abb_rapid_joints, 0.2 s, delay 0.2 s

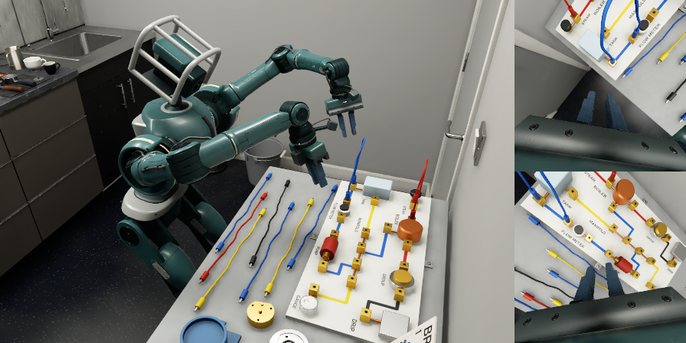R joints 123 30 -101 88 -79 84 5, 538 -117 176, 37 4 -93, 73 -62 27, 20. L joints 128 38 -111 83 -68 79 -22, 554 194 176, 30 -13 -94, -87 -45 -21, 20. Torso joints 278. Base. Camera 756 -1089 844, -32 78 -54, 93 37 -2
T_ROB_R: MoveAbsJ [123.1,29.5,-100.8,87.6,-78.7,83.6,5.2], vmax, fine, tool0;
T_ROB_R: g_MoveTo 20.4;
T_ROB_L: MoveAbsJ [127.6,37.8,-110.6,82.8,-67.7,79.2,-22.3], vmax, fine, tool0;
T_ROB_L: g_MoveTo 20.4;
Set_torso [277.6];
Set_base [0.0,0.0,0.0];

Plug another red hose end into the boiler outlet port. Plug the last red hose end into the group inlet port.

T_ROB_R: MoveAbsJ [127.9,38.2,-101.1,103.8,-73.3,93.5,3.4], vmax, fine, tool0;
T_ROB_L: MoveAbsJ [133.5,39.9,-111.0,99.5,-67.1,86.9,-16.2], vmax, fine, tool0;
